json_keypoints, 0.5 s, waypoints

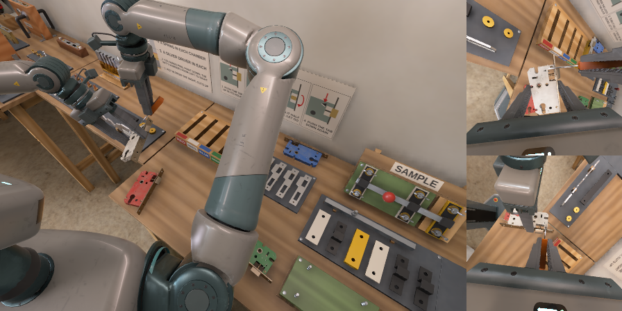R 536 -14 1079, 0 9 -100, 100 -1 -1, 15. L 487 43 997, 0 -52 -85, 0 -85 52, 69. Base. Camera -2 -299 1537, 62 4 -78, 5 -100 -1
{"right": {"points": [536.8, -24.3, 1198.4, 518.8, -13.4, 1079.0, 553.6, -13.7, 1078.8]}, "left": {"points": [487.1, 105.7, 1099.5, 487.0, 5.4, 1020.1, 487.2, 81.1, 974.0]}, "base": [0.0, 0.0, 0.000]}

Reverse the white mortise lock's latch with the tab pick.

{"right": {"points": [528.6, -53.4, 1237.8, 517.7, -41.6, 1118.5, 538.0, -41.7, 1118.4]}, "left": {"points": [486.6, 105.4, 1100.7, 486.5, 9.3, 1018.8, 486.7, 76.3, 977.8]}}
